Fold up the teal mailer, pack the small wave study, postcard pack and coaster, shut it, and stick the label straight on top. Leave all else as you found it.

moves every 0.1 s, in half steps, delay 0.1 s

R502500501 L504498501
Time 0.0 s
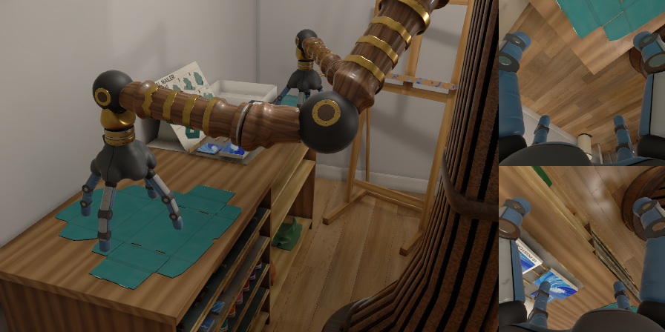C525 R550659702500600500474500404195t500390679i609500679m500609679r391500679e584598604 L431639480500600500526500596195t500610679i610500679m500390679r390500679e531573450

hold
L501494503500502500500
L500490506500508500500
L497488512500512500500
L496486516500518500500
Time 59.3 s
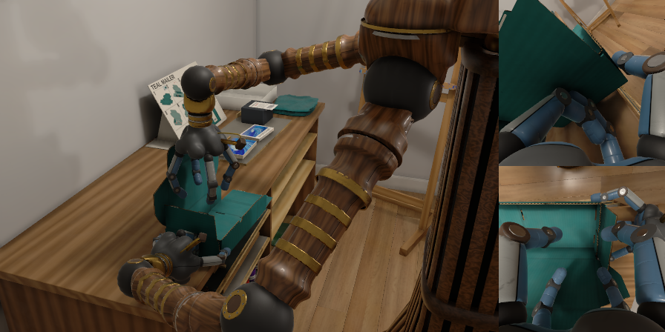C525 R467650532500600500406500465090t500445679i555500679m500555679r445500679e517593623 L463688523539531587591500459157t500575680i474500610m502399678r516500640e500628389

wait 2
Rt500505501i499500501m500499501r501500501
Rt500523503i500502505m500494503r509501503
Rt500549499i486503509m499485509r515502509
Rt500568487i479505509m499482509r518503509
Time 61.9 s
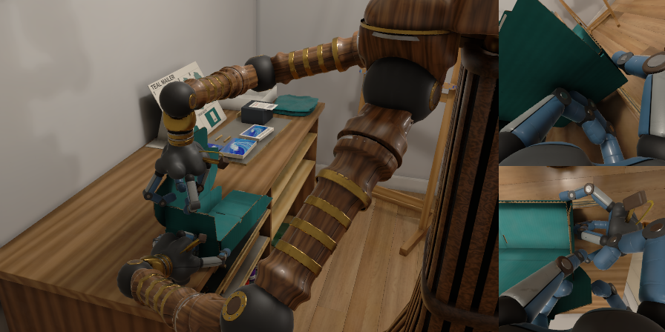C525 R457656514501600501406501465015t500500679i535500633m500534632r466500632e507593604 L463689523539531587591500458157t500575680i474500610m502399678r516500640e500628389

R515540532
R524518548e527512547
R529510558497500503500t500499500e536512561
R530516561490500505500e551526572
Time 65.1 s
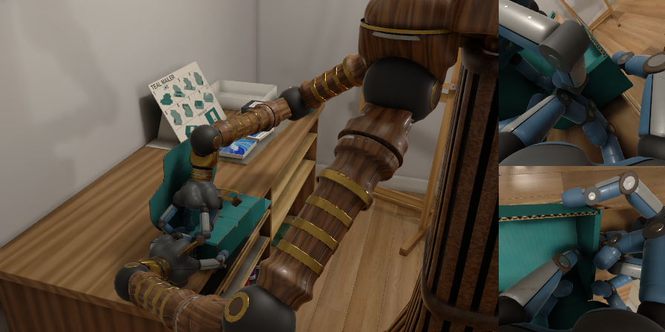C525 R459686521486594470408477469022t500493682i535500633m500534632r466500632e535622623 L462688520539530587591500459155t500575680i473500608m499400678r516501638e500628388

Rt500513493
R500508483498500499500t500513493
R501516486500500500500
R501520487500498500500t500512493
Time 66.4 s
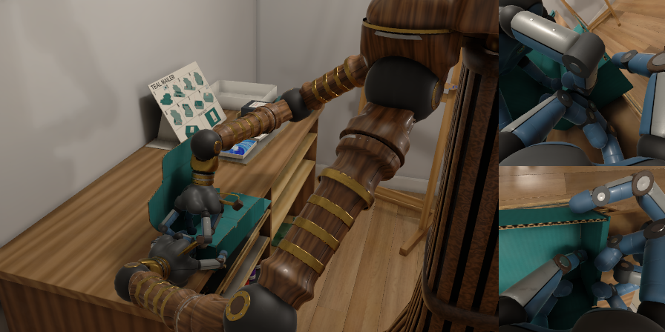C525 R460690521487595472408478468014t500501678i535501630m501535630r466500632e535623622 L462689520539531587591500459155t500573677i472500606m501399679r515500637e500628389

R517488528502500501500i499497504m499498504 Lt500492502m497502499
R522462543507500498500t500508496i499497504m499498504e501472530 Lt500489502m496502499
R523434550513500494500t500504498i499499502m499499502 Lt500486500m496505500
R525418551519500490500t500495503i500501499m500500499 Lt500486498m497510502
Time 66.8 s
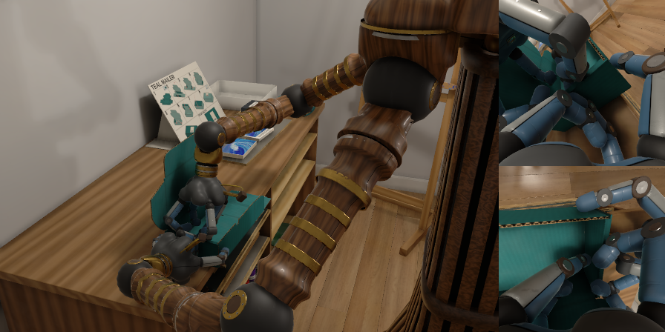C525 R463684528488596475408480467005t500509674i534498634m500534634r466500632e537621626 L463688523540530587591500458155t500570680i472500607m499395677r515500638e500628389

R528416550521500489500t500492505 Lt500492497m498515504
R536424555521498489500t500492504i501501498e476436523
R549438562520494488500e490442531
R562460567515490489500m500501499e513462539 Lt500502499m502506502
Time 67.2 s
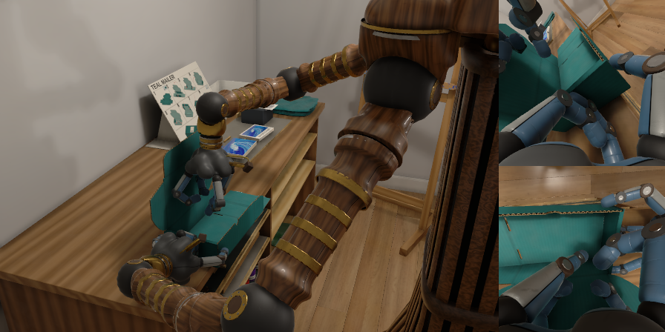C525 R470668540495599489407491464013t500501678i534500632m500534633r466500632e532609632 L463688523539530587591500459155t500570678i472500607m498396677r515500638e500628389

R574480568511488489500e530478544 Lt500501498m504510503
R578490569511488489500 Lt500499497m505512504
R580494570511488489500 Lt500495497m505512504
R581496568509488488500 Lt500489498m503512504
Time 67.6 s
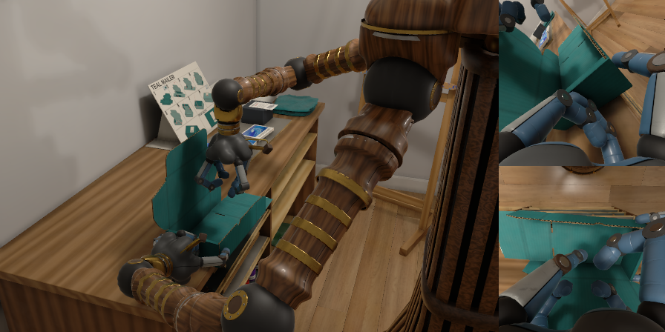C525 R485664554502600497410500456015t500500678i535500632m500534632r466500632e539603642 L463688523539531587591500459155t500574676i472500607m502399679r515500638e500628389

R579494567509488488500e544456554 Lt500483498m500512503
R579494567509488488500e536430555
R578494569508488490500e547444551
R581494568508486490500e557466546 Lm495504500
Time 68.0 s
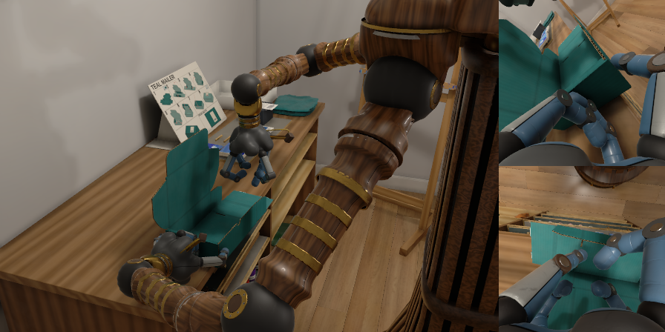C525 R502663569508600504415509448015t500500678i535500632m500534632r466500632e549595654 L463688523539531587591500458154t500571676i472500607m503397679r515500638e500628389

R581494568509486488500e558474540 Lm493504500
R581494568509488488500e559472536 Lm492505500
R581496568509488488500e565468538 Lm493510502
R581496568508488490500 Lm496515503
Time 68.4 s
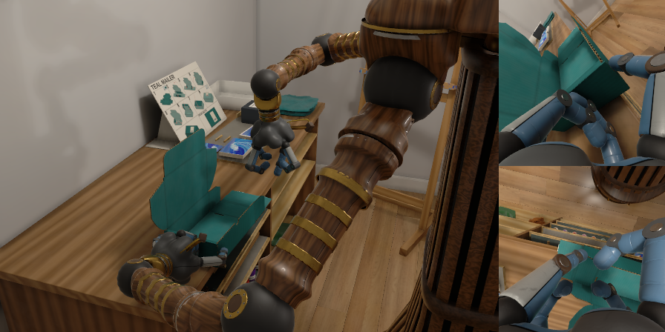C525 R519662584514599510421517441015t500500678i535500632m500534632r466500632e563588663 L463688523540531587591500458155t500568676i472500607m497393677r515500638e500628389

R574494563508490490500 Lm500517504
R547496540505494493500
R518498514
hold
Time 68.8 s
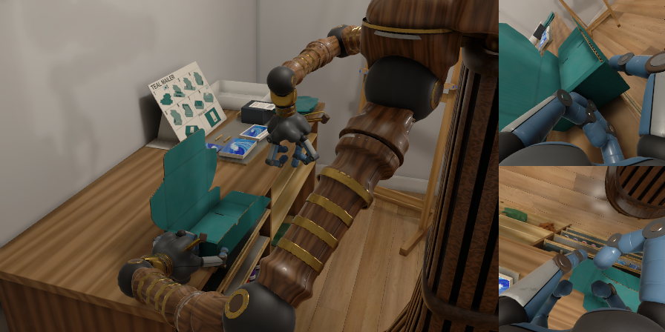C525 R532661594517597515426523437015t500500678i535500632m500534632r466500632e577583669 L463688523539531587591501459154t500568676i472500607m497394677r515500638e500628389

hold
hold
hold
Rt500494503i501500505m500501505r499500504
Rt500468511i511500525m500511526r488500525
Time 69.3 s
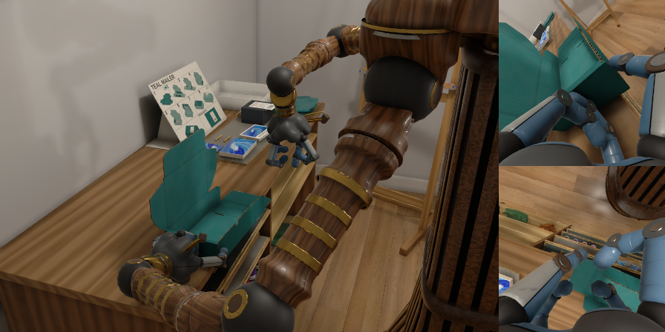C525 R532661594518597515426524437015t500500678i535500632m500534632r466500632e577583669 L463688523539531587591500458154t500568676i472500607m497394677r515500638e500628389

Rt500429511i540500544m500540544r460500544
Rt500414502i559500540m500560540r440500540
Rt500423490i558500522m500558522r442500522
Rt500455488
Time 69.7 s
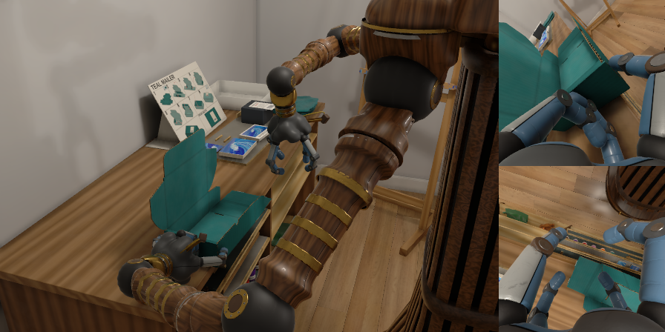C525 R532661594518597515426524437114t500436691i569500675m499569675r431500675e577583669 L463688523539531587591500458154t500568676i472500607m497394677r515500638e500628389

Ri520500499m501520499r480500499
hold
Rt500497499
hold
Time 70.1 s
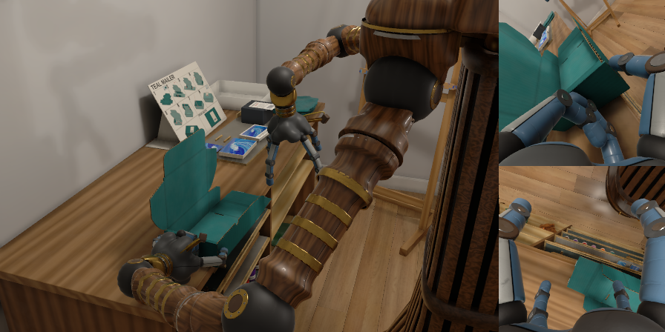C525 R532661594518597515426524437195t500391679i608500679m500609679r392500679e577583669 L463688523539531587591500458154t500568676i472500607m497394677r515500638e500628389

Rt500499500
R501502498t500501500
R500528496
R497556492
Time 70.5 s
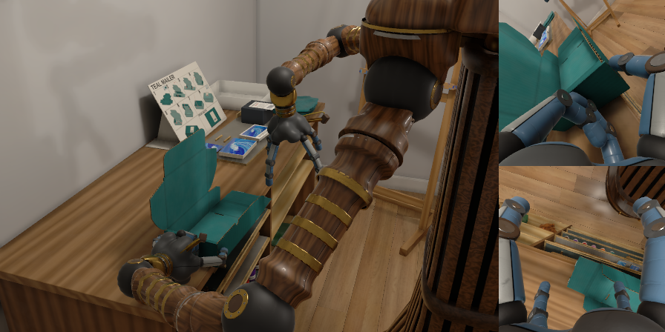C525 R532662594518597515426524437195t500389679i610500679m500610679r390500679e577583669 L463688523539531587591500458154t500568676i472500607m497394677r515500638e500628389

R492568493
R486562497502502501500
R473538509
R457514522
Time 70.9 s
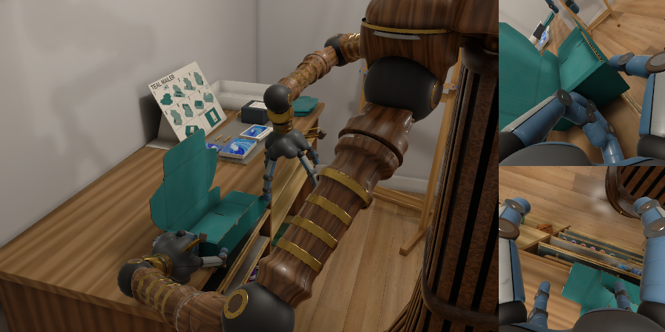C525 R530675593519597516426524438195t500390679i610500679m500610679r390500679e575590667 L463688523539531587591500458154t500568676i472500607m497394677r515500638e500628389

R446500518
R442498505m499500500e459492488
R443498486m498501499 Lm505510504
R447498471m497502499 Lm508513504
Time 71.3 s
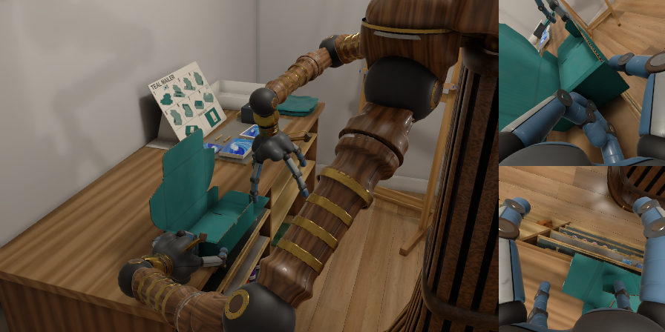C525 R519677596519597516426525437195t500390679i610500679m502608680r390500679e569590665 L463688523539531587591500459154t500568676i472500607m497394677r515500638e500628389

R458500458 Lm511515504
R471500448m498504498 Lm510517504
R488498442m499504498 Lm505517504
R504498441m500504498 Lm497517504
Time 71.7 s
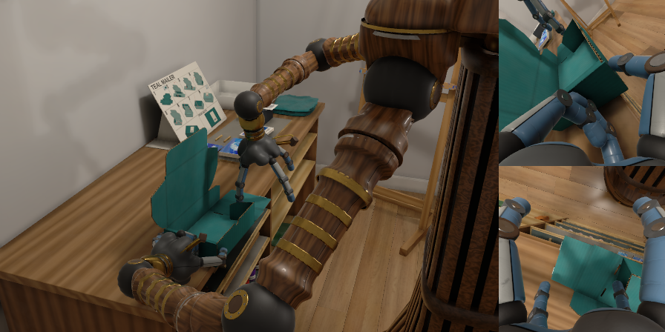C525 R509677588519597516426525438195t500390679i610500679m499608680r390500679e557593659 L463688523539531587591500459154t500567676i472500607m506393677r515500638e500628389

R520500443m501504499
R529500449m502503499e477512482
R523498468
R511498489m503500500
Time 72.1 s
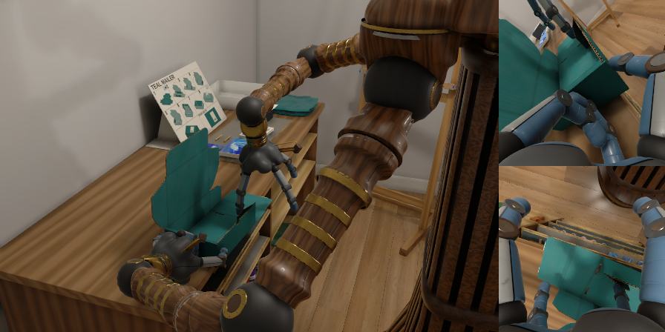C525 R512677575518597516425524438195t500390679i610500679m498612678r390500679e550596654 L463688523540531586591500458154t500568676i472500607m504394677r515500638e499628389

hold
Rm503499500
R502496501498498499500m503499500
R496470516m503499501
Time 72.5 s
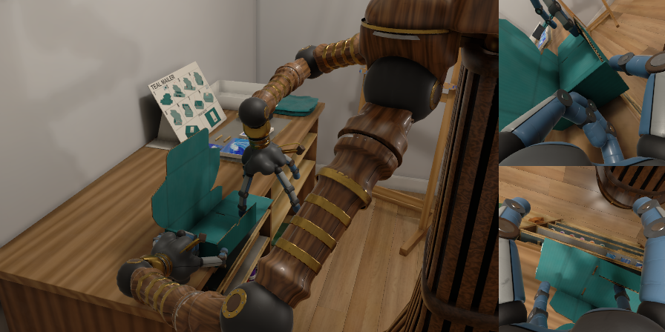C525 R513677574518597516425524438195t500390679i610500679m499612678r390500679e550596653 L463688523540531586591500458154t500568676i472500607m504394677r515500638e499628389

R490442537500500500500m504499501
R495446558499512502500m503498501e528434539
R502470572497526503500m500498501e550434548
R506490578497534503500m498499500e569464544
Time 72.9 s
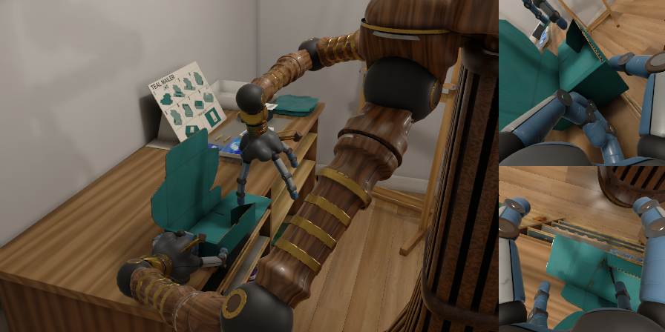C525 R511668581519597515423524440195t500390679i610500679m502611679r390500679e553588658 L463688523540531586591500458154t500568676i472500607m503394677r515500638e499628389

R508500578499536504500
R505506581499536504500
R496512582499534504500
R471526575499526504500
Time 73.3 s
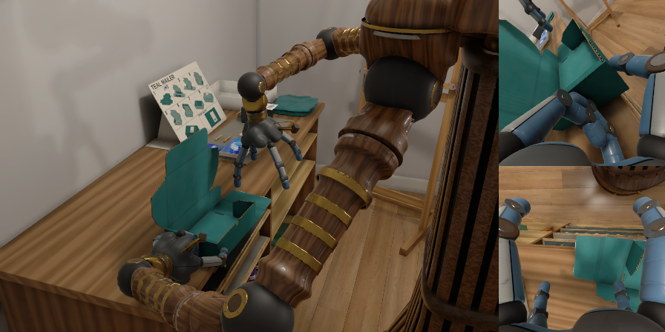C525 R512668598519598508410521462195t500390679i610500679m500610679r390500679e570584667 L463688523540531587591500458154t500568676i472500607m503394677r515500638e500628389

R443538564499514502500e495510496
R428540536e459512484
R429534507502502501500e442512477
R460518471504504501500e450514478
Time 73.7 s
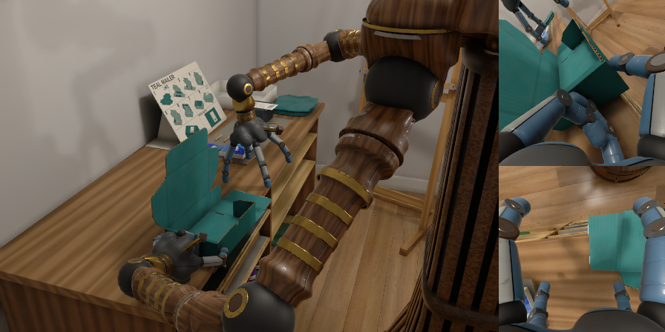C525 R501675611519598504405520474195t500390679i610500679m500610679r390500679e572587667 L463688523539531587591500459154t500568676i472500607m503394677r515500638e500628389

R498502444504506501500
R527494436503508499500
R539494440501512496500
R535496438500514496500
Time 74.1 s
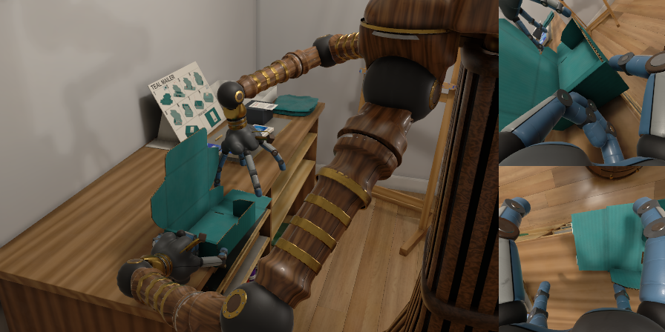C525 R498677602520598505404521480195t500390679i610500679m499610679r390500679e565590663 L463688522540531587591500458154t500568676i472500607m503394677r515500638e500628389

R525496437500514496500
R513494434500514496500e462516477
R503494432500514494500m502500500e453514473
R492496432500514496500m503500500e452518468
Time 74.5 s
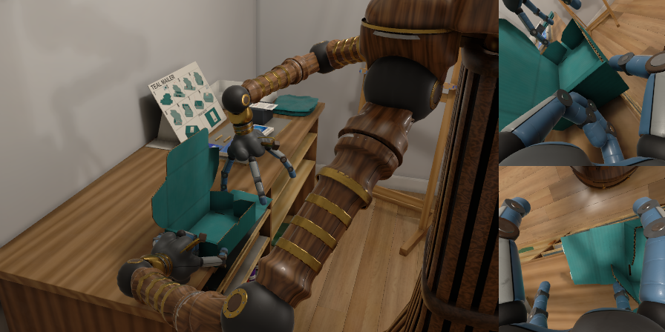C525 R504676589523597502403524492195t500390679i610500679m499610679r390500679e560594660 L463688523540531586591500458154t500568676i472500607m503394677r515500638e499628389

R482498435499514497500
R469498443498510499500
R456498453499506502500
R446498468499504502500m502501500
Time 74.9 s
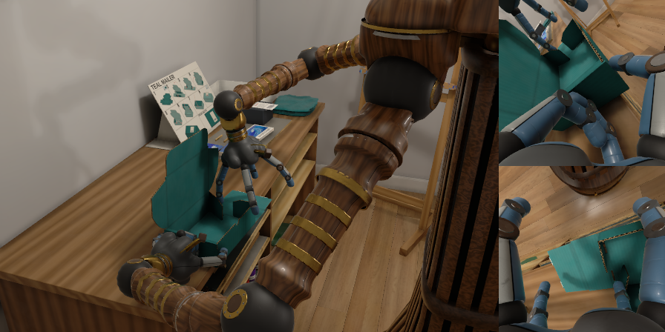C525 R499676575526596500404526502195t500390679i610500679m500609679r390500679e550598653 L463688523539531587591500458154t500568676i472500607m503394677r515500638e500628389

R442498484
R463500496e472492483
R487500499m500502499
Rm499504498
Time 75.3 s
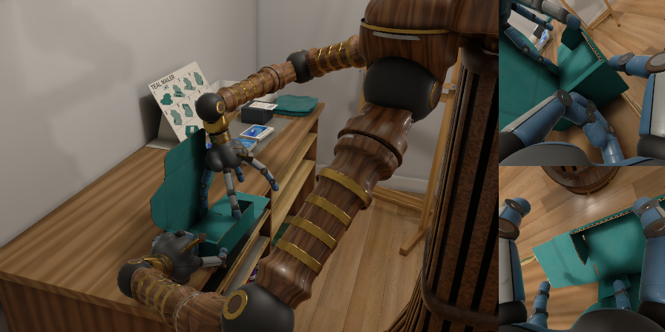C525 R488676570527596499404527504195t500390679i610500679m502607680r390500679e541598646 L463689523539531587591500459154t500568676i472500607m501394677r515500638e500628389

Rm498506498
Lt500498502m499511502
Rm498507498 Lt500487503m499517504
Rm499506497
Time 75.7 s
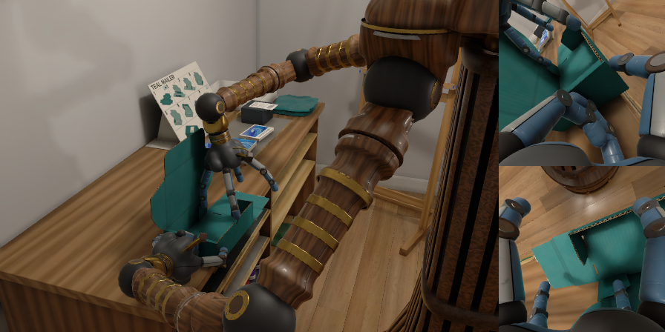C525 R488676570526597499403526503195t500390679i610500679m501608680r390500679e541598647 L463688523538531587592500460155t500568676i472500607m501394677r515500638e500628389

Rm499505498 Lt500485501
Rm499504498 Lt500487499
Lm501518504
hold
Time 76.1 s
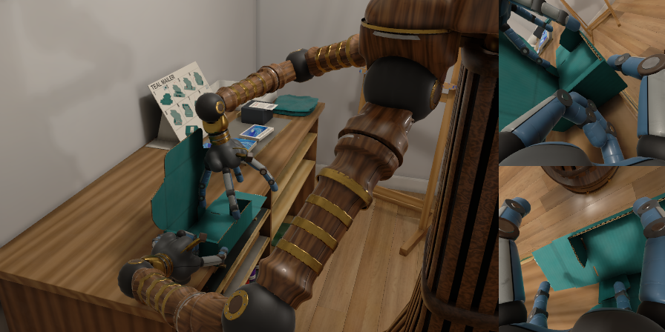C525 R488676570526597499403526503195t500390679i610500679m500611679r390500679e541598647 L463688523539531587591500459154t500567681i472500607m500393676r515500638e500628389

hold
Rm500502499
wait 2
R514462497t500506500i495500500m500495500r505500500
R526428493499498502500t500511500i490500500m500488500r511500500
R538420502495494507500t500512500i489500499m500487500r511500499
R542432514489490511500t500509500i490500499m500488500r510500499e548478542
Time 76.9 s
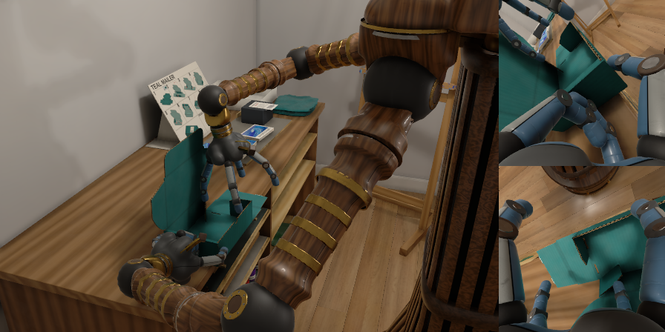C525 R490668569525597499403525503190t500396679i604500679m500605679r396500679e542595648 L463688523539531587591500459154t500567681i472500607m500393676r515500638e500628389

R542458525483486517500t500506500i489500500m500488500r511500500e575490551
R538480534480482522500t500505500i488500500m500488500r512500500
R536494540480480522500t500505500i488500500m500488500r513500500 L509498495
R534498539479480522500t500507500i488500500m500488500r512500500 L513498488500498500500
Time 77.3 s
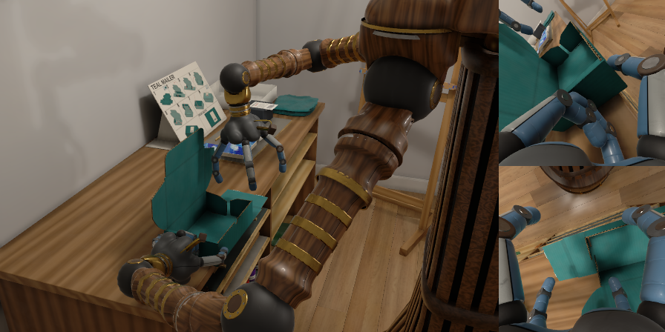C525 R498658574512599491401512491163t500407679i590500679m500590679r410500679e558593659 L463688523539531587591500459154t500567681i472500607m500393676r515500638e500628389

R532500538478482524500t500508500i488500500m500487500r512500500 L517500485
R534502539480484524500t500508500i488500500m500487500r512500500 L517500483e510496487
R536508540478484524500t500509500i488500500m500488500r512500500 L517498483500500500500e508494486
R536512540475486525500t500509500i488500500m500488500r512500500e645532503 L513498484500498500500e510498487
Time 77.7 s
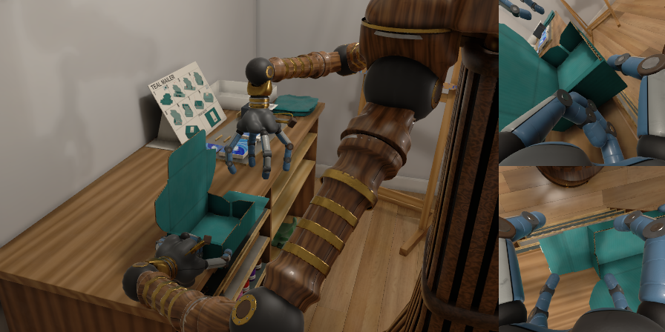C525 R504658582497597476403491476140t500416679i576500679m500575679r425500679e585599666 L466688520538531587592500460154t500567681i472500607m501393676r515500638e503628386

R537516542475492525500t500510500i488500500m500488500r512500500e647508502 L508498490
R537522542473496524500t500509500i488500500m500488500r512500500e646504490
R540532541472502523500t500510500i490500500m500495500r505500500e646528467
R540540539470508521500t500512500i495500500m500495500r505500500
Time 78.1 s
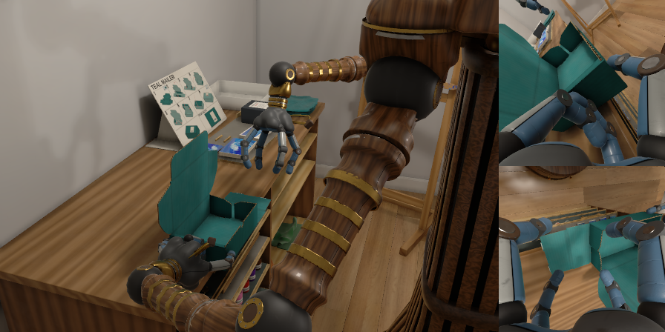C525 R512662590482589458409468473114t500427679i562500679m500561679r439500679e618603666 L468688518537531588592500461154t500567681i472500607m500393676r515500638e505627383

R539544537471512519500t500512500i497500500m500497500r504500500
R537548532470514516500t500503500m500499500r501500500e605536440
R535554526471514514500t500506499i487500498m500487498r513500498e581510457
R529558524471514514500t500502500i499500500m500499500r501500500e559500469
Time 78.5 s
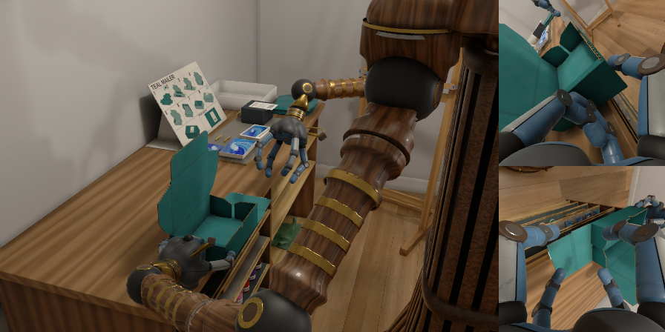C525 R519671597465573441414451489097t500440679i556500679m500556679r443500679e647613653 L468688518537531587592500461154t500567681i472500607m500393676r515500638e505627383

R518558514475510514500t500506499i494500499m500494499r507500499e533508476
R509556504480506512500t500503500i505500501m500505501r495500501e512518481
R501550496486504509500e495518490
R497546492488502508500e488516497
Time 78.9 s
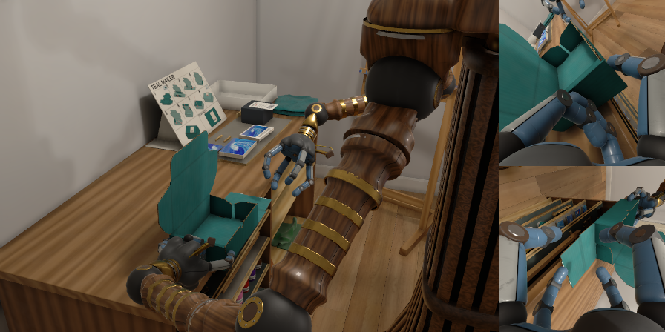C525 R523683600454557432419441506088t500444678i551500678m500551678r449500678e656615647 L468688518537531587592500461154t500567681i472500607m500393676r515500638e505627383

R495542490489502506500r498500500e484516498
R495540490491502505500e482518497
R498524493e490510498
R501506496499500502500e496504500
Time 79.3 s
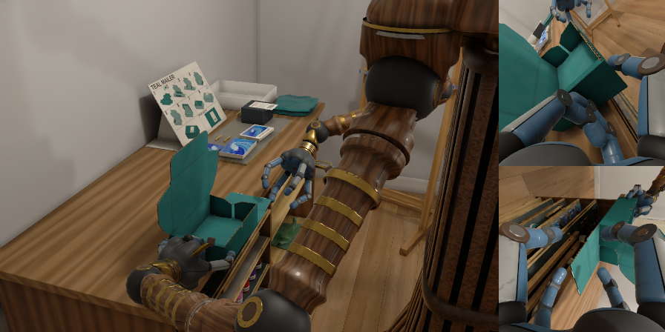C525 R521693599450548428423438513090t500445678i555500679m500555679r445500679e653619646 L468688518538531587592499461154t500567681i472500607m500393676r515500638e505627383

Re497498503
hold
hold
hold
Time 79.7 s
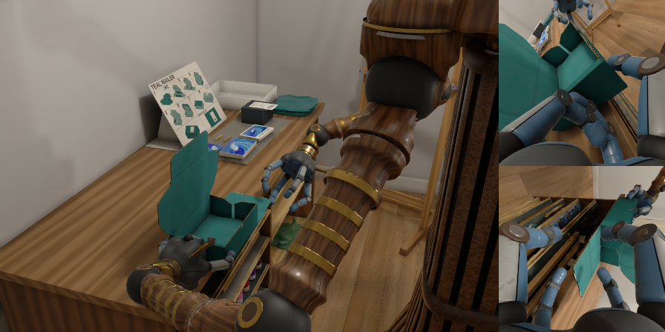C525 R521694598450547428423437513091t500445678i555500679m500555679r445500679e653619646 L468688518538531587592499461154t500567681i472500607m500393676r515500638e505627383

R500500500
hold
hold
L501498498
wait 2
R491498479497502501500e484494513
R480496462e473486526
R479486462503500499500e471478531
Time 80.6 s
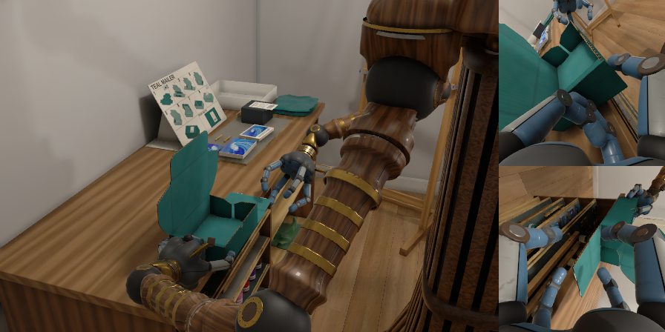C525 R520694597449546427423437514091t500445678i555500679m500555679r445500679e651618647 L468688518538531587592500461154t500567681i472500607m500393676r515500638e505627383

R484470470506498496500e471466536
R488458482514496491500e458432559
R489454489520492486500e433402577
R490458492526490484500e418392578
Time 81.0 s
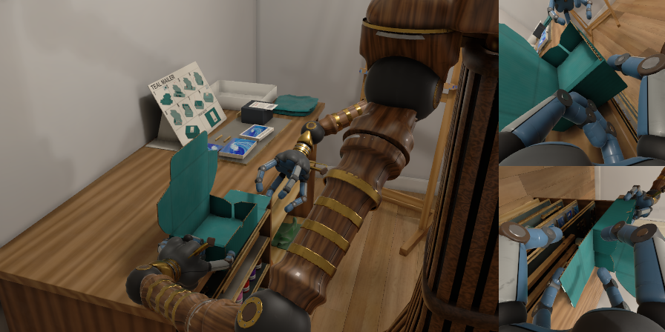C525 R516689591452552429421440510091t500445678i555500679m500555679r444500679e644609656 L468688518538531587592499461154t500567681i472500607m500393676r515500638e505627383

R490466492528492483500e404386570 L500500500
R492470488531492482500e388378561
R495474485531492482500r501501500e379380547
R497482486530492484500e383398530
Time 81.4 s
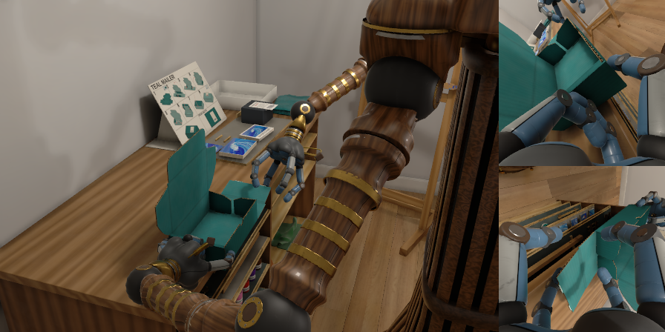C525 R515682589465571440413451493091t500445678i555500679m500555679r444499679e623584672 L467688518537531588592499461154t500567681i472500607m501393676r515500638e505627383

R496488488530494484500e392426513
R498492489532494485500e398448503
R498498489532492485500e402464498
R498500489532492485500e402478492
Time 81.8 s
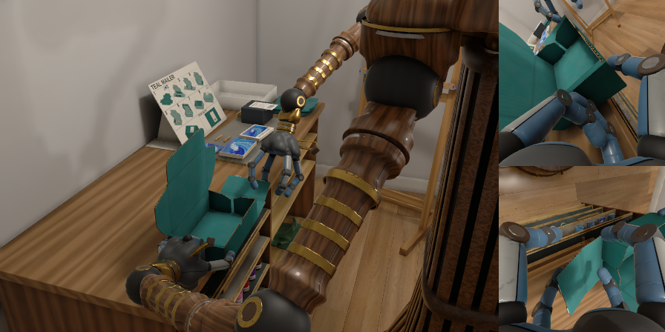C525 R514680587477587456409465478091t500445678i555500679m500555679r444499679e600566675 L467688518537530588592499461154t500567681i472500607m501393676r515500638e505627383

R497500490532494485500e399484484
R500502489532494485500r502502500e394480480
R500502489532494485500e389484472
R499500487534492485500
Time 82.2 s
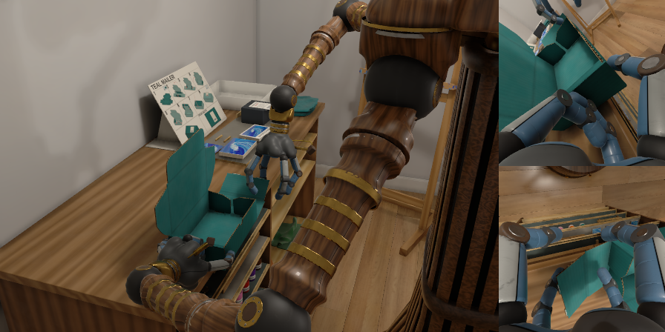C525 R514680586489597477407482467091t500445678i555500679m500555679r444499679e579561673 L467688518537531588592499461154t500567681i472500607m501393676r515500638e505627383

R495492485534492485500
R488480476532496485500
R481466467529498486500
R474460457523498490500
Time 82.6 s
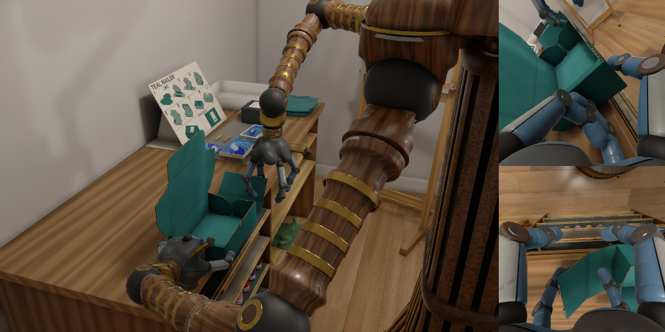C525 R512679584500600500408500461091t500445678i555500679m500555679r445499679e555558664 L467688518537531588592499461154t500567681i472500607m500393676r515500638e505627383

R469462453516498493500r501502500e413480442
R468468451e434488450
R467474448503500497500e444494457
R467480446e450502459 L504498501
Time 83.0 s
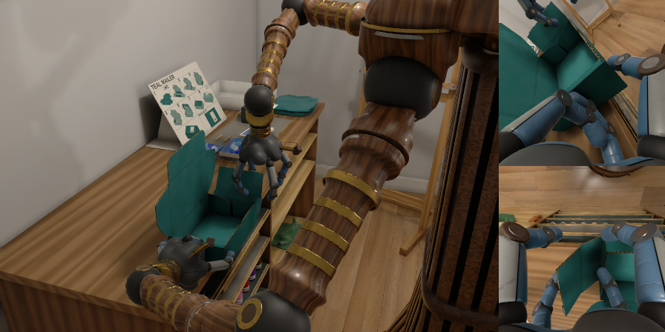C525 R505671574504599512408509461091t500445678i555500679m500555679r445500679e536553652 L467688517537531588592499461154t500567681i472500607m500393676r515500638e505627383

R467482442r500502500e449504454
R474490440e453510456
R478494442e457510457
R488496465
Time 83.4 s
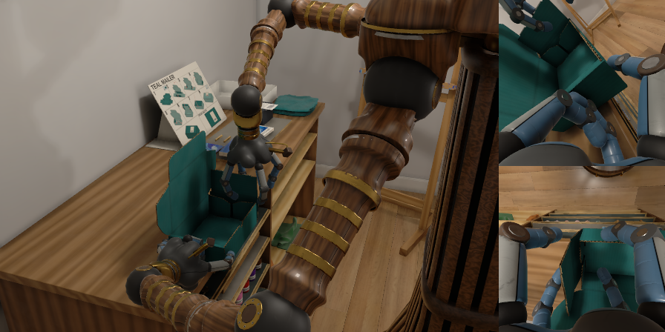C525 R498667562506599513408510461091t500445678i555500679m500555679r445500679e525554642 L467688517537531588592499461154t500567681i472500607m500393676r515500638e505627383

R497498497
R507498542492498503500 L505498504499502502500
R512494580486498508500 L505498504497502503500
R515494598483500506500e609486594 L503498503497500503500
